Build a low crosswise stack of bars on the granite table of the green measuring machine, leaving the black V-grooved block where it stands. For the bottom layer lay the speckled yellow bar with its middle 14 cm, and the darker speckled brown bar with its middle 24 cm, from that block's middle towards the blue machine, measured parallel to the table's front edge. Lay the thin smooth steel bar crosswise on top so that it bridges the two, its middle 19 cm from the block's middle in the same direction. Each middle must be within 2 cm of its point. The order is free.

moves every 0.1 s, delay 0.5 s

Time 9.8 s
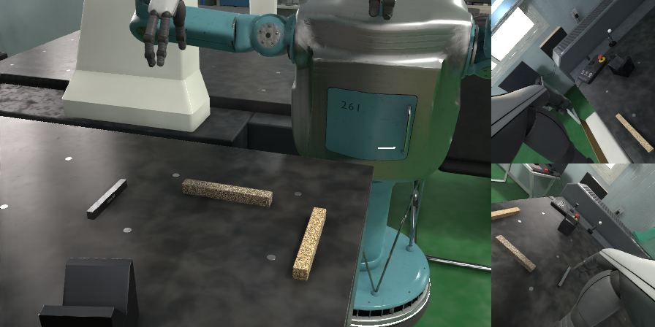C528 R461567495500600500471500404096t515488623i521606624m504606625e440567565 L545531430500600500529500596096t515512623i521394624m504394625e616518461

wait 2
R499502499500501499500
R497506497500502498500
R495510494500503498500
R494514491500504497500
R495518489500504496500e498516492 Le500500500
R496521486500504495500e498519488
R497524483500505495500e498522487
R500527480501504495500e499520483
R504528477501503496500e499522481
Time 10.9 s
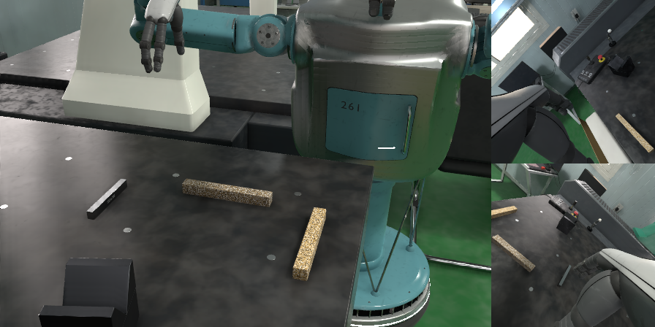C528 R459571493504600500467501406096t515488623i521606624m504606625e440570564 L545531430500600500529500596096t515512623i521394624m504394625e616518461

R508528474501503497500e500521476
R513528472501502498500e501520473
R517526470500500499500
R522525470500498500500
R525522470500498501500e504511468
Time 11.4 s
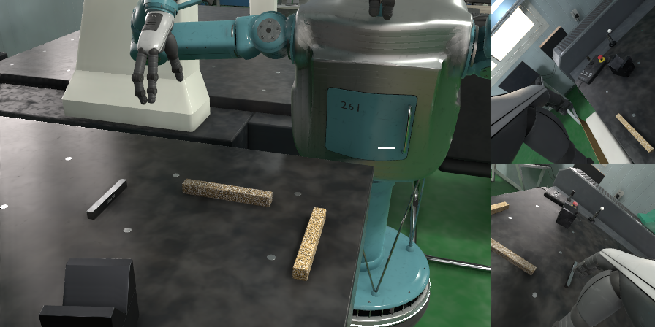C528 R458583484512599501461506408096t515488623i521606624m504606625e439578559 L545531430500600500529500596096t515512623i521394624m504394625e616518461

R527519471500497502500e504506469
R528517474499496503500e506504470
R528514477499496504500e506502472
R526511479498496505500e506499474
R524509482498496505500e506498477
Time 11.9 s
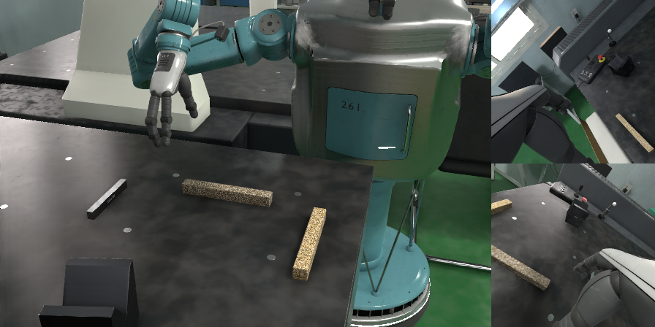C528 R468597469514599503461508408096t515488623i521606624m504606625e440589544 L545531430500600500529500596096t515512623i521394624m504394625e616518461

R521507486498497505500e506498480
R517505490498497504500e505497485
R513504492499497503500e504497488
R509503495499498502500e503498492
R504501498
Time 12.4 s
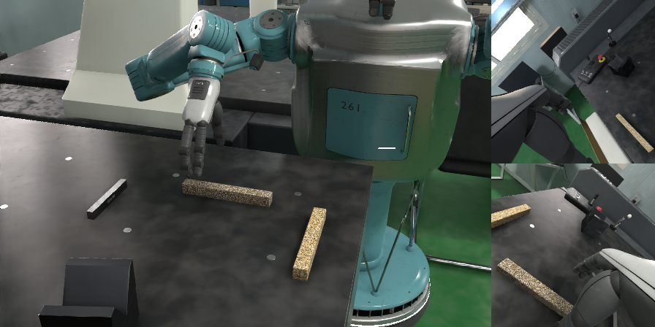C528 R483605455506600502467504406096t515488623i521606624m504606625e444590525 L545531430500600500529500596096t515512623i521394624m504394625e616518461

hold
R500500500
hold
hold
R500508500t500505501i500495501m500495500
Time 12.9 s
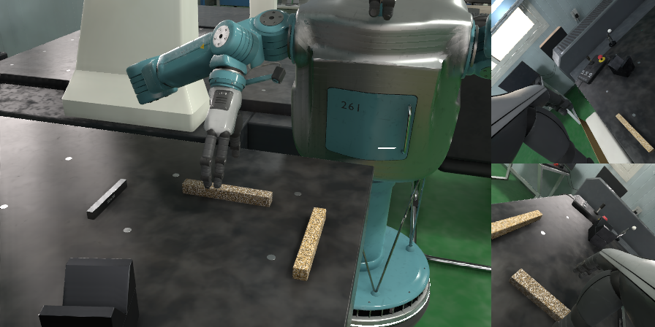C528 R489607451500600500471500404096t515488623i521606624m504606625e446589519 L545531430500600500529500596096t515512623i521394624m504394625e616518461

R500516500t500510501i500490501m500489500
R500522500t500511501i500488501m500488500
R500523500t500513500i500488500m500488500
R500520500t500512500i500489500m500488500
R500514500t500512500i500489500m500488500
R500507500t500513500i500489500m500488500
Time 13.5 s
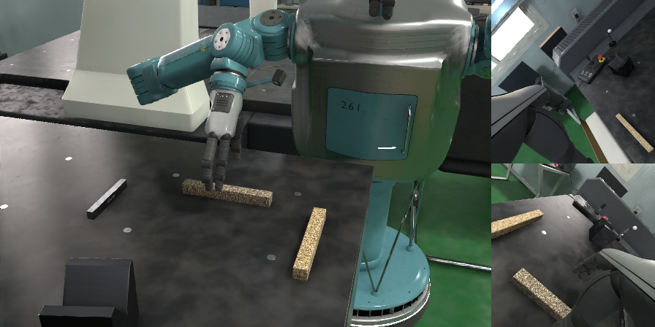C528 R489610451500600500471500404092t515493624i521600625m504601625e446591520 L545531430500600500529500596096t515512623i521394624m504394625e616518461

Rt500512500i500489500m500488500
Rt500510500i500488500m500488500
Rt500509500i500494500m500495500
Rt500502500i500494500m500495500
Rt500503500m500497500
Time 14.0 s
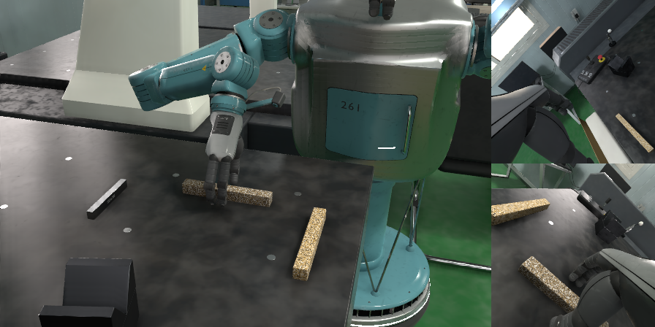C528 R489619451500600500471500404055t515512624i521581626m504582625e446594523 L545531430500600500529500596096t515512623i521394624m504394625e616518461

Rt500502499i500497499m500498499
Rt500500499i500498500m500499500
R500501500t500504500i500495500m500495500
Rm500496500
R500501500i500494500m500495500
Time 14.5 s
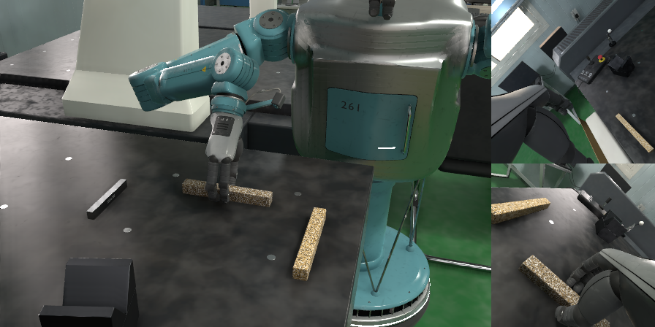C528 R489619451500600500471500404033t515522625i521570626m504571625e446594523 L545531430500600500529500596096t515512623i521394624m504394625e616518461

Rt500504500i500495500m500495500
Rt500504500i500499500
Rt500499500m500495500
Rt500504499i500495499m500499499
Rt501512497i500490497m500497498
Rt502520494i499487495m500495497
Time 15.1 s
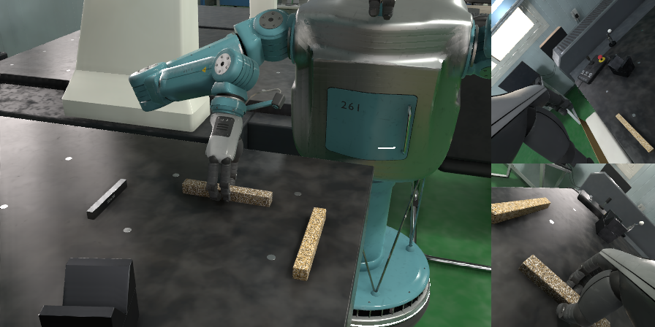C528 R489619451500600500471500404022t515527624i521563626m504565625e446595523 L545531430500600500529500596096t515512623i521394624m504394625e616518461

Rt502520494i499487496m500494498
Rt502520494i499487496
hold
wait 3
R500498500
R500491500
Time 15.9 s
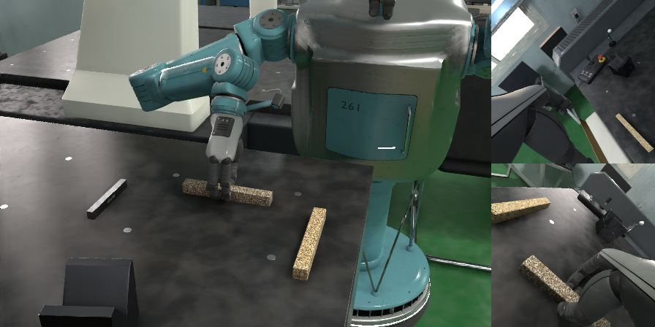C528 R489620451500600500471500404017t515529624i521560626m504561625e446595523 L545531430500600500529500596096t515512623i521394624m504394625e616518461

R500484500
R500482500
R500484500
hold
R500497500
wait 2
R496495494
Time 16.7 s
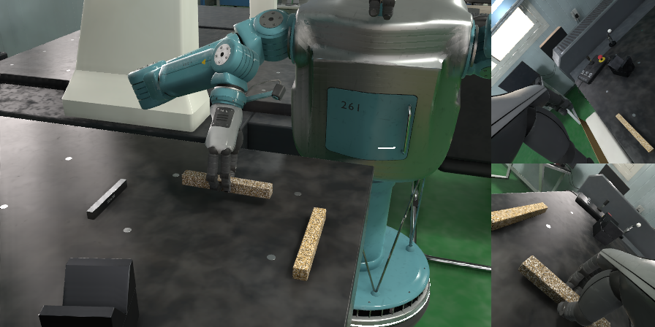C528 R489613451500600500471500404017t515529624i521560626m504561625e446592521 L545531430500600500529500596096t515512623i521394624m504394625e616518461

R491491486
R485490477
R480491469
R476495462e505494485
R474499458e507495484
R474506460e508499485
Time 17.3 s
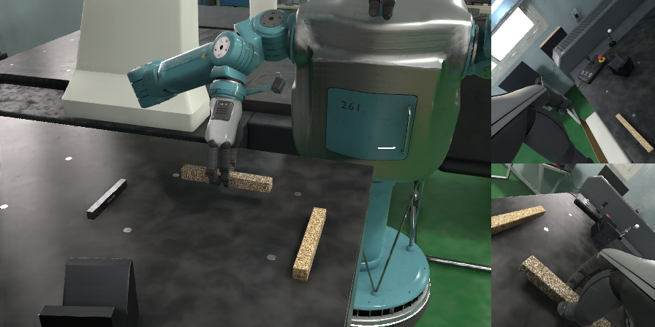C528 R488611449500600500470500404017t515529624i521560626m504561625e446591519 L545531430500600500529500596096t515512623i521394624m504394625e616518461

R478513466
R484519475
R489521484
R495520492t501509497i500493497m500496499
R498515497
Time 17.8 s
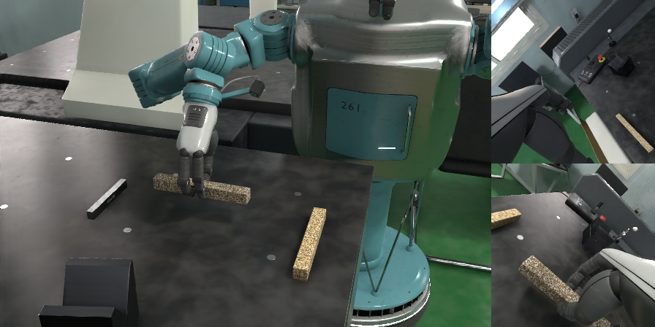C528 R478608433501600501471501404017t515529624i521561626m504561625e449589513 L545531430500600500529500596096t515512623i521394624m504394625e616518461

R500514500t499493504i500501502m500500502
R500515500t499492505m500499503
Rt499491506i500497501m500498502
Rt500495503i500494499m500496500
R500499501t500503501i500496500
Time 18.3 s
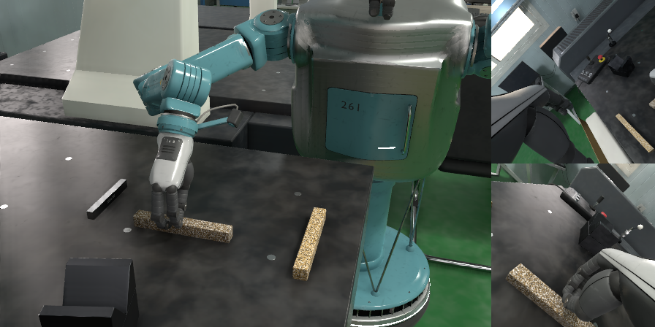C528 R470616420500600499471499404000t516544620i521553623m504555623e452592509 L545531431500600500529500596096t515512623i521394624m504394625e616518461

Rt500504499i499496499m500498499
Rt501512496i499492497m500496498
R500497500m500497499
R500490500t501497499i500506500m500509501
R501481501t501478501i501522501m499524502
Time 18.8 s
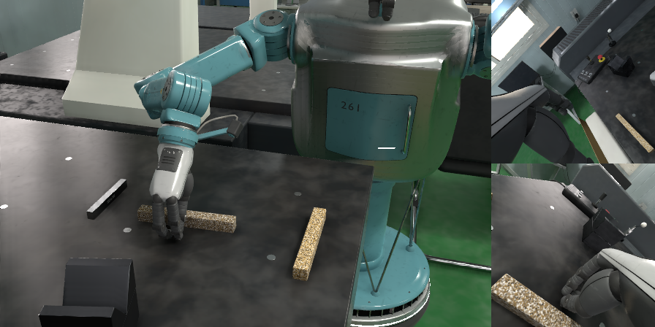C528 R470620420500600500471500404000t515539624i521552626m504552625e452593509 L545531430500600500529500596096t515512623i521394624m504394625e616518461

R502472504500499500500t500469501i501532501m500529502
R503470509500497500500i500523500m500519500
R505479516500495500500i499512499m501512499
R506492520500495500500
R506504517501496500500
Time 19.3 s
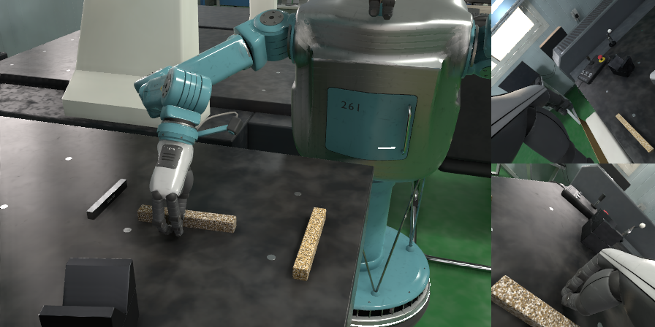C528 R470617420500600500471500404000t515541623i521553625m504555625e452592509 L545531430500600500529500596096t515512623i521394624m504394625e616518461

R504509511501497500500t501500500
R502507505
hold
hold
R500506499t500502500i500498500m500498500
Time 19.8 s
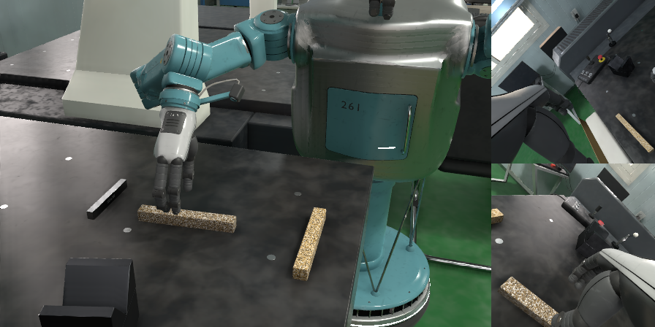C528 R472607428500600499477499403055t514511625i521581626m504582625e449589513 L545531430500600500529500596096t515512623i521394624m504394625e616518461

R500514499t500507500i500493500m500493500
R500519500t500512500i500488500m500488500 L500500500
R500519501t500511500i500489500m500488500
R500516500t500504500m500495500
R500512500t500503500m500497500
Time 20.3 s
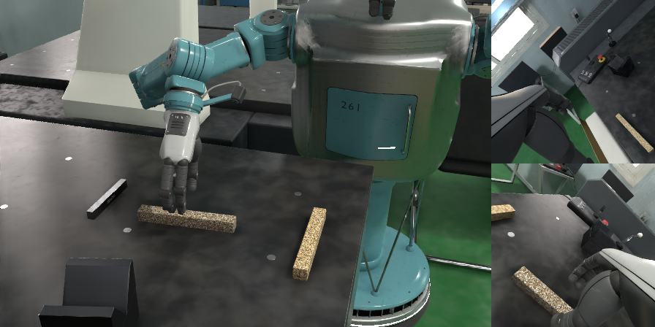C528 R473609429500600500479500402056t515512625i521582626m504582625e449590514 L545531430500600500529500596096t515512623i521394624m504394625e616518461

Rt500502499i500497499
R500502500t500509498i500494498m500496499
Rt500502500i500499500m500499500
Rt500499501i500502501
Rt500499501i500500501m500498500
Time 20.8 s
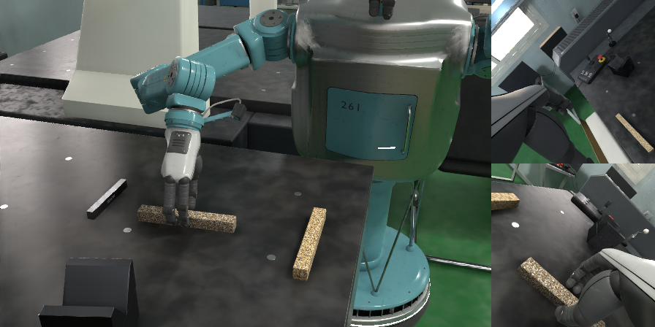C528 R473618429500600500479500402032t515523625i521569626m504570626e449594516 L545531430500600500529500596096t515512623i521394624m504394625e616518461

Rt500504500i500495500m500495500
R500501500t500506500i500494500
Rt500505500i500494500m500495500
Rt500499500i500499500m500498500
Rt500507498i500494498m500498499
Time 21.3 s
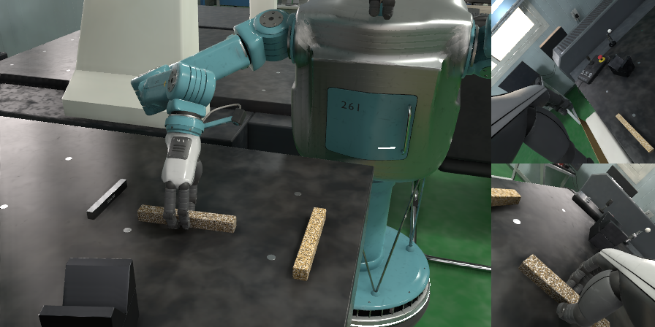C528 R473619429500600500479500402026t515526624i521567626m504568625e449594516 L545531430500600500529500596096t515512623i521394624m504394625e616518461

Rt501515495i500490496m500496498
Rt502521493i500487495m500494497
hold
Ri499487496
R501498500
R500492500
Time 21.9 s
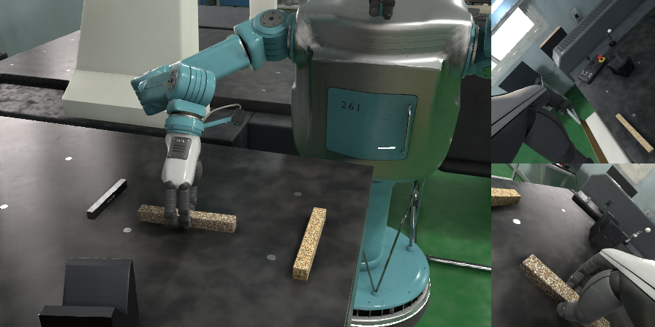C528 R473620429500600500479500402017t515530624i521562625m504562625e449594516 L545531430500600500529500596096t515512623i521394624m504394625e616518461

R500485500
R500482500
R501483500
R500489499
hold
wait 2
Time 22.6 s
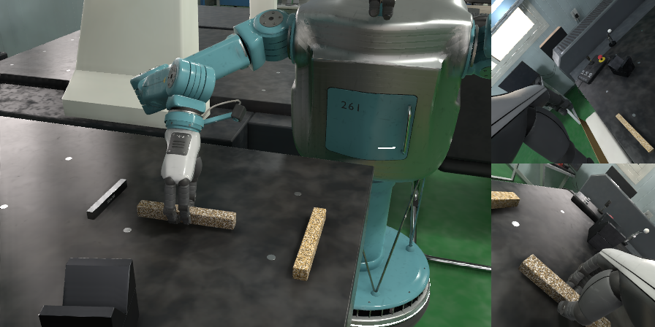C528 R473616430500600500479500402017t515530624i521562626m504562625e449592515 L545531430500600500529500596096t515512623i521394624m504394625e616518461

R499493496500501500500e500494496
R497488491500503500500
R494494484500505500500
R492506479500506500500
R494517483
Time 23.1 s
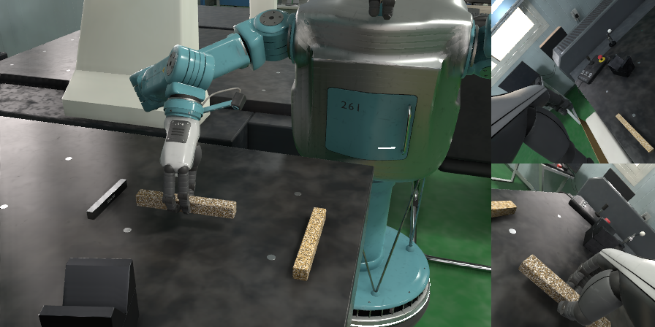C528 R473612429500600500479500402017t515530624i521562626m504562625e449591514 L545531430500600500529500596096t515512623i521394624m504394625e616518461

R497521491499502500500
R499519498
R500514500
R500508500
R500504500
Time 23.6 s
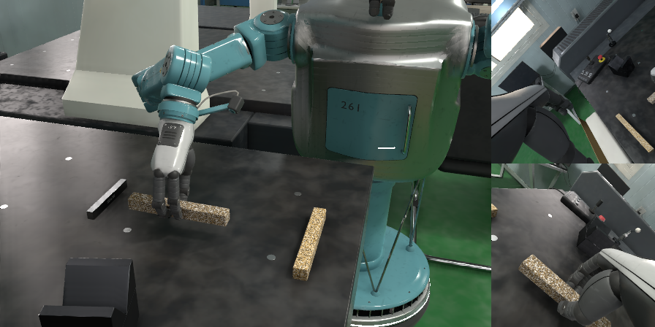C528 R470612422500600501472501404017t515530624i521562626m504562625e451590509 L545531430500600500529500596096t515512623i521394624m504394625e616518461

hold
hold
R500500500t501515496i499490497m500496499
Rt500505499i500496499m500498500
Rt500499500i500501500m500501500
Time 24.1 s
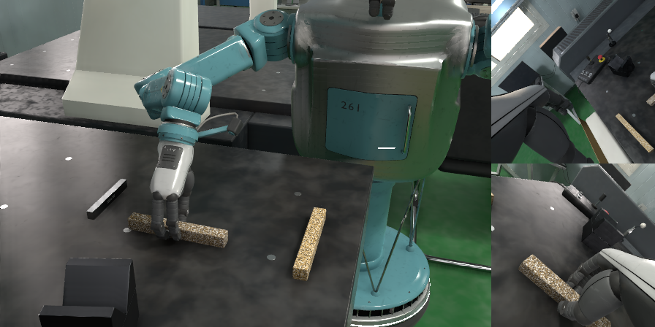C528 R470619421500600500471500404017t515530624i521562626m504562625e452594510 L545531430500600500529500596096t515512623i521394624m504394625e616518461

Rt500499500i500501500
R500500500t500499500i500502500m500502500
Rt500498500i500502500m500503500
Rt500495500i500507500m500506500
Rt500489500i500512500m500511500
Rt500485500i500516500m500515500
Rm500512500
hold
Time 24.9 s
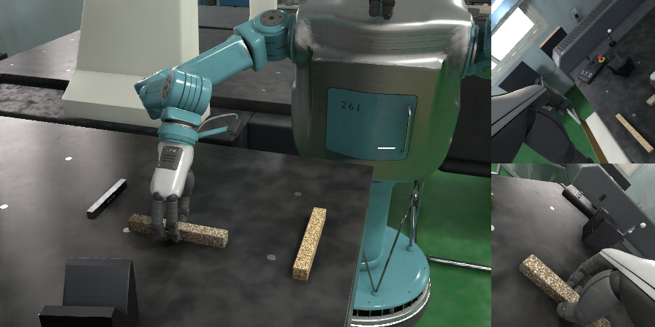C528 R470620421500600500471500404022t515527624i521564626m504565625e452594510 L545531430500600500529500596096t515512623i521394624m504394625e616518461

hold
R502491500500499500500
R505481499500496500500
R514475498500489500500
R523473497500481500500
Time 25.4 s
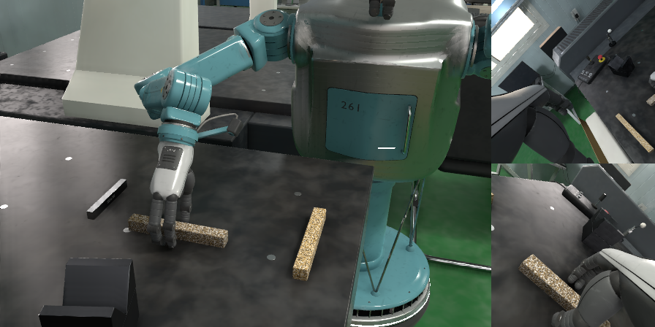C528 R470620421500600500471500404053t515513625i521581626m504581625e452594510 L545531430500600500529500596096t515512623i521394624m504394625e616518461

R530476496500475500500
R534482495500471500500
R536488495500469500500
R536492495500469500500e511493484
R536495495500470500500
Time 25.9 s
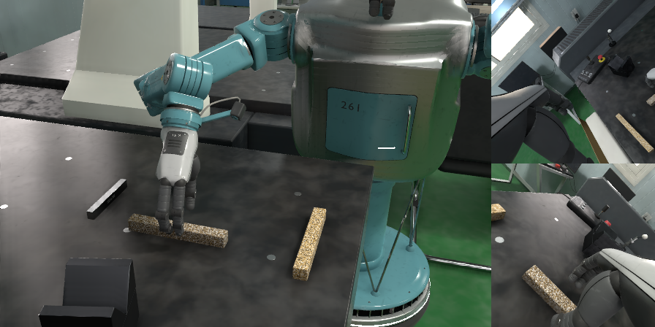C528 R474611420500600500482500402056t515511624i521582626m504582625e453591508 L545531430500600500529500596096t515512623i521394624m504394625e616518461

R536497495500470500500
R537499495500469500500
R536501495500469500500
R536503495500470499500
R535505495500471499500
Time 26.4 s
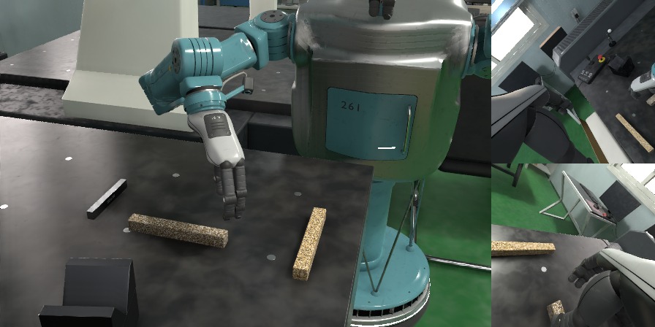C528 R493604418500600500536500407056t515511624i521582626m504582625e457587500 L545531430500600500529500596096t515512623i521394624m504394625e616518461

R531507495500474500500
R526508496500478500500
R519510497499484500500
R513511498499489500500
R507508499500494500500
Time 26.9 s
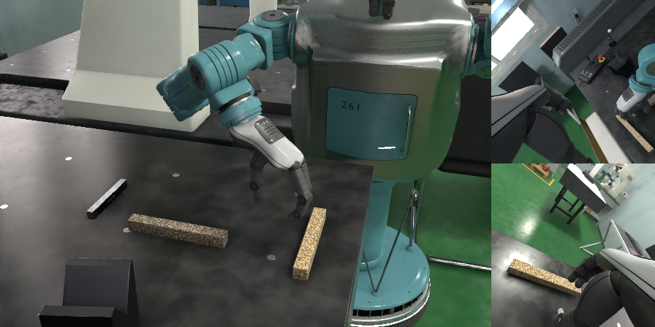C528 R514604415500600500584500446056t515511624i521582626m504582625e471585487 L545531430500600500529500596096t515512623i521394624m504394625e616518461

hold
hold
hold
hold
R500506500t500504500i500497500m500497500
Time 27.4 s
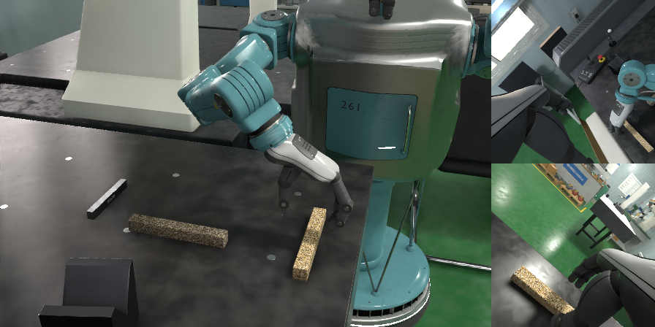C528 R524609414500600500595500470056t515511624i521582626m504582625e480585481 L545531430500600500529500596096t515512623i521394624m504394625e616518461

R500513501t500509500i500492500m500491500
R500519501t500512500i500488500m500488500
R500520500t500504500i500496500m500496500
R500516500t500506499i500496499m500498499
R500512500t500501500i500496500m500497500
Rt500503500i500496500m500495500
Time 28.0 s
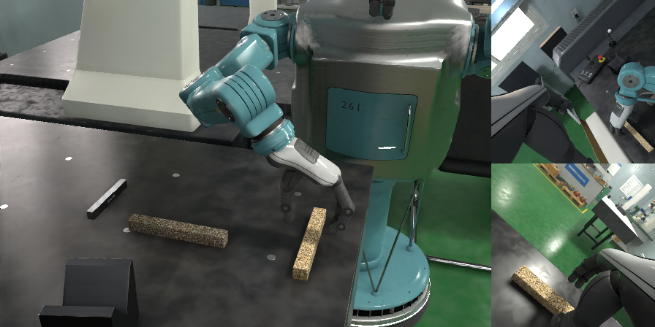C528 R524612414500600500596500471049t515515625i521579626m504579625e480586482 L545531430500600500529500596096t515512623i521394624m504394625e616518461

Rt500501500i500499500m500500501
Rt501510498i500493498m500498499
Rt500502500i500499500m500499500
Rt500502500i500497500m500498500
R500501500t500506499i500495499m500496499
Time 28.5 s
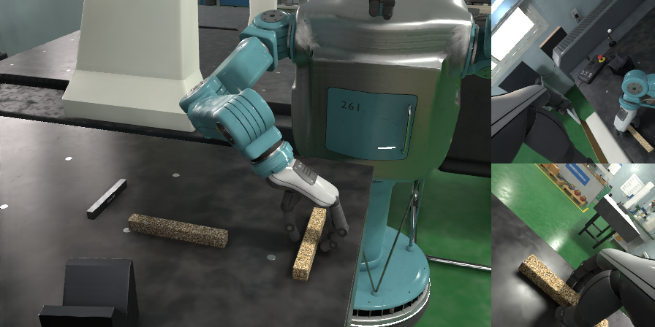C528 R524619414500600500596500471033t515522624i521570626m504571625e480590483 L545531430500600500529500596096t515512623i521394624m504394625e616518461

Rt501515496i499489497m500493498
R500501500t501517495i499488496m500493498
Ri499489497m500495499
Ri500488497
Rt502515496m500495499
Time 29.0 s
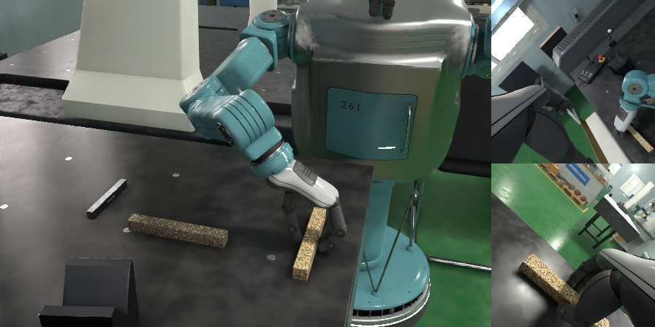C528 R524619414500600500596500471025t515527624i521566625m504568625e480591483 L545531430500600500529500596096t515512623i521394624m504394625e616518461

Rt502516495
R500501500i499488496
hold
R500500500
R500493500
R500486500
R501482500
R501482500
R500489500
hold
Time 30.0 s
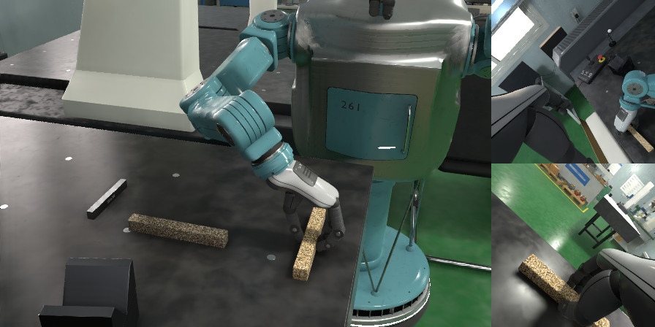C528 R524619414500600500596500471017t515531623i521562625m504563625e480590483 L545531430500600500529500596096t515512623i521394624m504394625e616518461

hold
R493496498500505500500
R485493496500511500500e487495506
R475492494500518500500
R467493492500523500500
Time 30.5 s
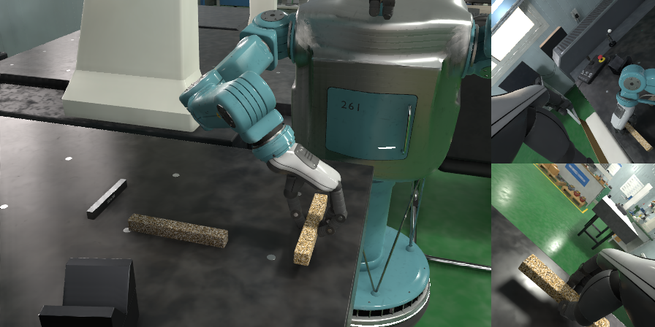C528 R524612414500600500596500471017t515531623i521562625m504563625e481587482 L545531430500600500529500596096t515512623i521394624m504394625e616518461

R462494491500527500500
R458495490500530500500
R457496489500532500500
R457498489500532500500
R457499489500531500500
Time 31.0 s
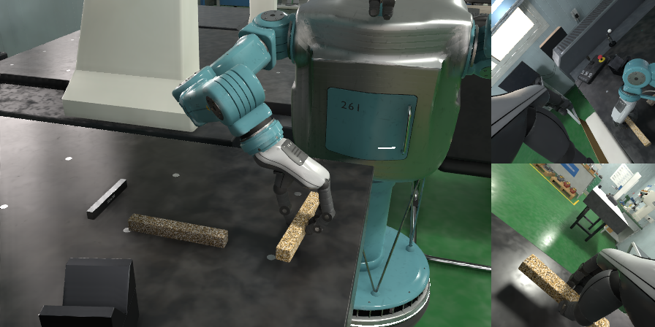C528 R518610412500600500590500456017t515531623i521562625m504563625e476586484 L545531430500600500529500596096t515512623i521394624m504394625e616518461

R457501490500531501500
R457503489500532501500
R458505489500531500500
R460508490499529500500
R464511491499527501500
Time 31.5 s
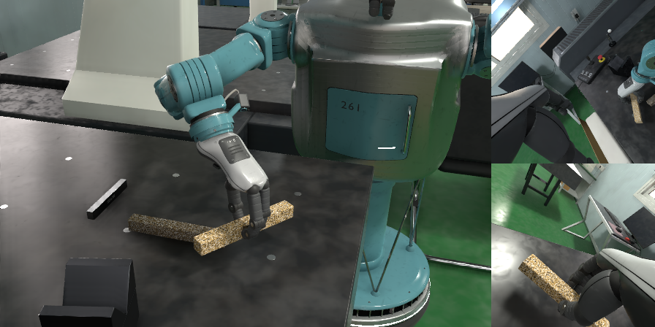C528 R493608406501600500548500412017t515531623i521562625m504563625e465585491 L545531430500600500529500596096t515512623i521394624m504394625e616518461

R471516493500522501500
R479518494500516501500t501515495m500495498
R487517497500509500500
R495514499500504500500
R499509499
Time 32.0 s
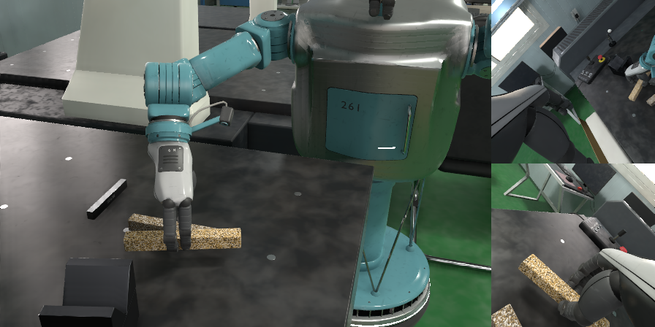C528 R473610401501600500498500400017t515531623i521562625m504563625e463584493 L545531430500600500529500596096t515512623i521394624m504394625e616518461

R500504499
R500502500
hold
hold
Rt501512497i500491498m500496499
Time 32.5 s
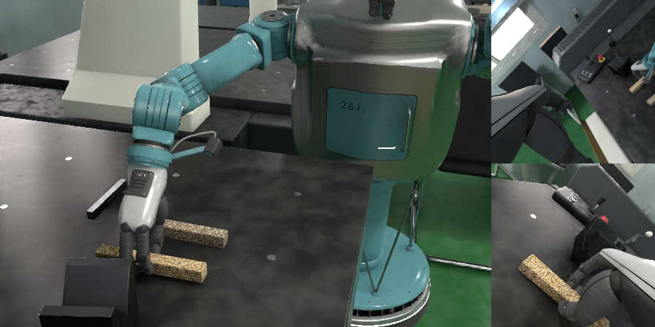C528 R463618398500600500473500404017t515531623i521562625m504563625e465587492 L545531430500600500529500596096t515512623i521394624m504394625e616518461

R500500501t500504499i500497499m500499499
Rt500499500i500501500m500501500
R500501500t500499500i500501500m500501500
Rt500498500i500502500m500502500
Rt500498500i500502500m500503500
Rt500494500i500507500m500506500
Rt500488500i500512500m500511500
Rt500485501i500515500m500514501
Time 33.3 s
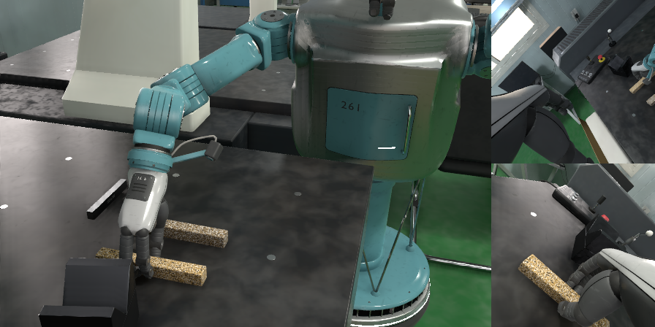C528 R463619398500600500473500404020t515529624i521564625m504564625e465587492 L545531430500600500529500596096t515512623i521394624m504394625e616518461

Ri500511500
Rm500506500
hold
R500496501500501500500t500503500i500497500m501497500
R499488502500502500500e497492501
R497480505500505500500
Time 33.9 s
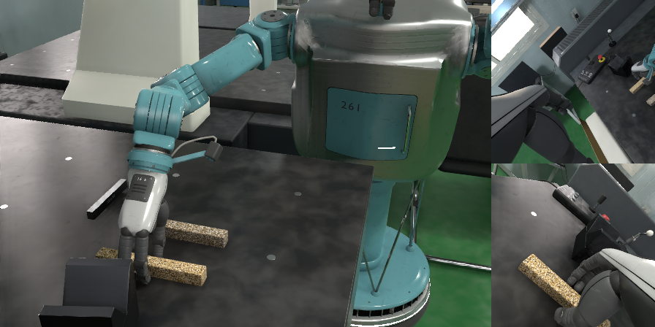C528 R463620398500600500473500404043t515518624i521576625m504576625e465587492 L545531430500600500529500596096t515512623i521394624m504394625e616518461

R494477511500510500500m500499500
R490479516500515500500
R489482519500517499500
R488486520500518499500
R488490520500519500500
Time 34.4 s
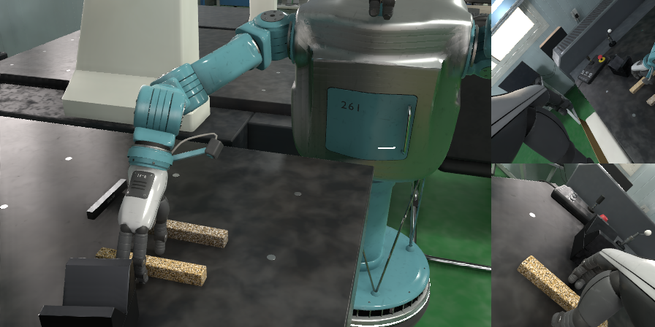C528 R462616399500600500470500405049t515515625i521579625m504579625e464584493 L545531430500600500529500596096t515512623i521394624m504394625e616518461

R488493521500519500500
R489494521500519500500
R489495521501519499500
R488496520501519499500
R488498520500519500500e494497507
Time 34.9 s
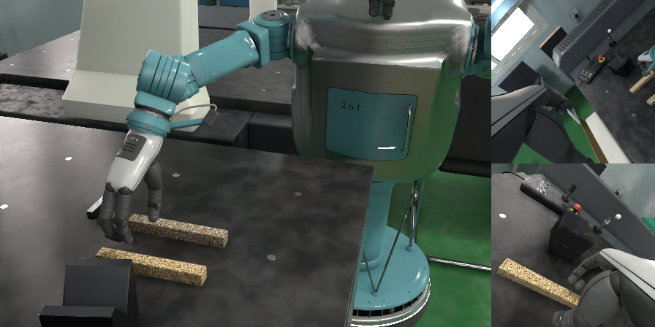C528 R457606408501600499444500417048t515515625i521578625m504578625e458583497 L545531430500600500529500596096t515512623i521394624m504394625e616518461

R489499521500519500500
R488498521500519500500
R488500520500519500500
R488501521500519500500
R489501521500519499500
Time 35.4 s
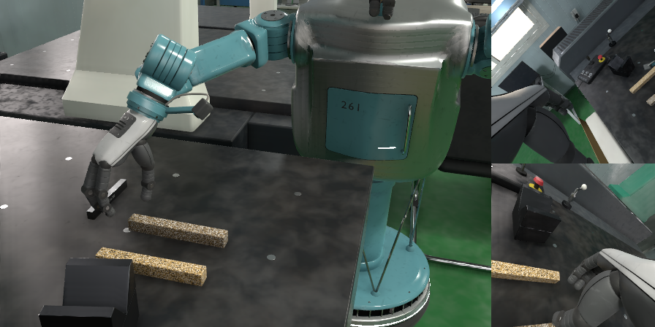C528 R451604418501600499420500440048t515515625i521578625m504578625e456583500 L545531430500600500529500596096t515512623i521394624m504394625e616518461

R489501520500519500500e495495506
R489503520500519500500e491484509
R488504520500519500500e489476513
R489504521500518500500e490475512
R489505520500517499500e492479512
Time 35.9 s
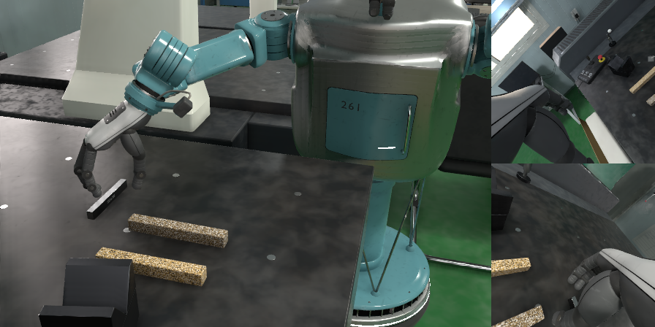C528 R444603430501600497403500475048t515515625i521578625m504578625e453583505 L545531430500600500529500596096t515512623i521394624m504394625e616518461

R490507517500516499500e495485508
R492507514500513500500e497490506
R494509511500510500500e498496504
R496508507500506500500
R498505503501503500500
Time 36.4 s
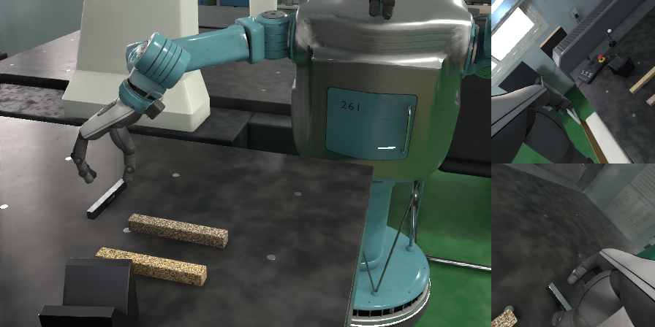C528 R439605440499600496400499507048t515515625i521578625m504578625e449575510 L545531430500600500529500596096t515512623i521394624m504394625e616518461

hold
R501500500500500500500
hold
R500500500
R500503500t500504500i500496500m500496500
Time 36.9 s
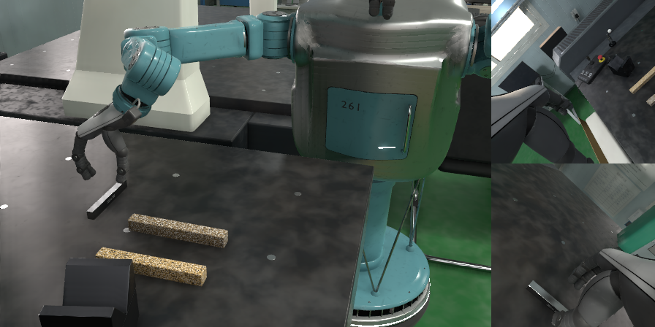C528 R434609447499600496404500529048t515515625i521578625m504578625e447571513 L545531430500600500529500596096t515512623i521394624m504394625e616518461

R500509500t500510500i500490500m500490500e499498501
R500514500t500512500i500488500m500488500e499498502
R500517500t500511500i500489500m500489500e499502502
R500518500t500504499i500497499m500498499
R500516500i500499500m500499500
